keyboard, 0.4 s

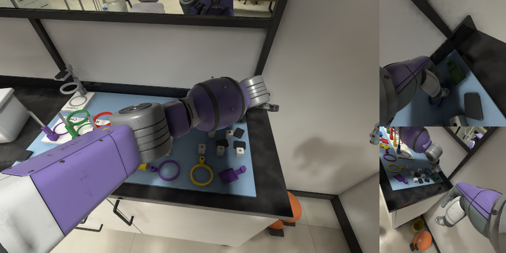R 403 293 199, 0 100 0, -45 0 89, 17, tips 15 24 124, 15 69 125, 7 44 74, -10 40 66. L 137 469 461, -21 98 1, -4 0 -100, 8, tips 15 -30 124, 16 -62 125, 7 -44 74, -10 -40 66. Base. Head 6 49. Camera 497, 0 75 66, 100 0 0

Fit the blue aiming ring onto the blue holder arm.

L> f1 x6 thumb 0 -3 0 index 0 4 0
